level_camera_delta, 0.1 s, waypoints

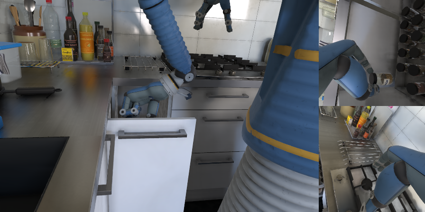R 284 20 1223, 0 100 0, -81 0 59, 154, tips 26 -17 196, 37 167 198, 7 168 200, -22 168 194. L -89 418 762, -32 79 -53, 86 1 -51, 25, tips 27 -40 197, 27 -110 200, 11 -72 101, -19 -68 91. Camera 652, 2 37 93, 100 -6 0

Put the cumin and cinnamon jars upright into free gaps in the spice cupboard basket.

R500500500500500500500t500500500 L491534478500499500485t501489498i501512498m500500500r500499499
